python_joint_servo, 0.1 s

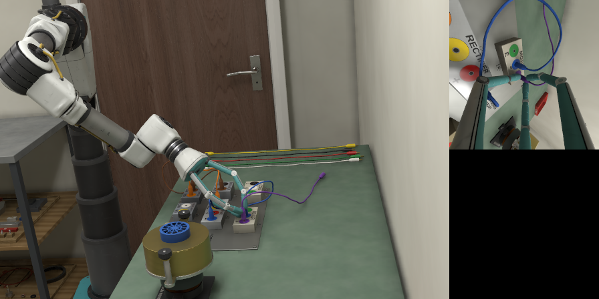R joints 63 89 -114 113 -9 -51 139, 492 -592 57, 65 -44 -62, 33 -57 75, 13, tips 0 -16 199, 10 6 199, -8 9 198. Torso joints 459. Base. Camera 515 -1955 664, -3 95 -31, 99 0 -11
arm.servo_j([1.101, 1.556, -1.997, 1.980, -0.160, -0.892, 2.430])
arm.gripper.move(0.013)
arm.move_thumb(0.000, -0.016, 0.199)
arm.move_index(0.010, 0.006, 0.199)
arm.move_middle(-0.008, 0.009, 0.198)
torso.move(0.459)
base.move(0.000, 0.000, 0.000)

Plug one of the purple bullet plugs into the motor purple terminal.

arm.servo_j([1.111, 1.450, -1.969, 2.006, 0.030, -1.149, 2.463])
arm.gripper.move(0.000)
arm.move_index(0.001, 0.002, 0.196)
arm.move_middle(0.000, 0.003, 0.196)
